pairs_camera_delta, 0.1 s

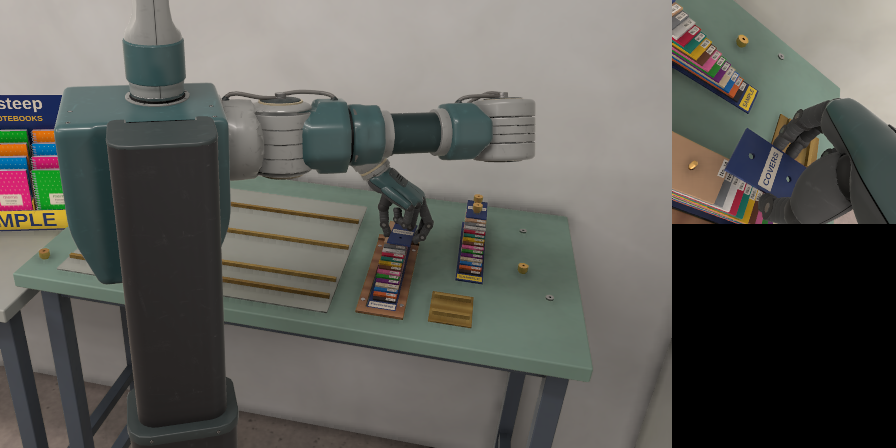R 130 17 1374, -2 89 45, 96 15 -24, 42, tips 15 18 124, 24 74 125, 7 75 125, -10 41 61, -21 40 55. Base. Camera 768, 4 -88 -48

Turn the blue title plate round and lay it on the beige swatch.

position x=-4 y=+5 z=+7 rotation rx=+0.1 ry=-3.5 rz=-1.9 grip=-15 thumb thumb_x=+0 thumb_y=+6 thumb_z=-1 index index_x=+0 index_y=-3 index_z=+0 middle middle_x=+0 middle_y=-2 middle_z=+0 ring ring_x=+0 ring_y=+0 ring_z=+0 little little_x=+0 little_y=+0 little_z=+0 | base forward=+0 left=+0 turn_left=+0.0
